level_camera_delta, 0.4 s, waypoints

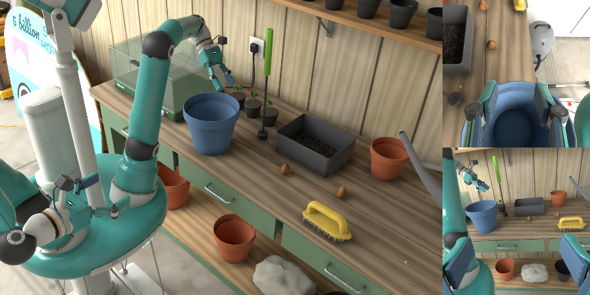R -240 670 744, 63 7 77, 77 8 -63, 96. L 12 752 1368, 44 67 -60, -77 -6 -64, 44. Camera 1938, 0 60 80, 100 0 0

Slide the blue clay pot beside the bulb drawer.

R500500500 L507560613503484511500
